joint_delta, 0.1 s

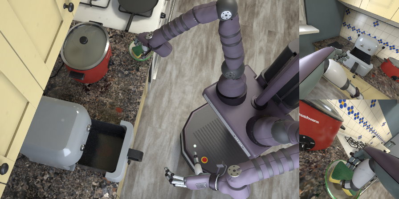R joints 53 2 16 119 85 -44 -63, 364 -602 75, 8 -24 -97, 5 -97 25, 35, tips 15 9 140, 22 60 141, 4 59 141, -13 58 137, -27 54 121. L joints -12 5 -3 103 39 35 -4, 570 69 301, -4 -82 -58, -100 2 4, 114, tips 15 24 137, 21 -109 141, 4 -109 141, -13 -110 136, -28 -111 118. Torso joints 532. Camera 832 179 1536, -22 -31 -93, -85 53 3

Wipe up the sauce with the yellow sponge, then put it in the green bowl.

R499526497502471492530485t499509499i500496499m500497499r500498499l500501500
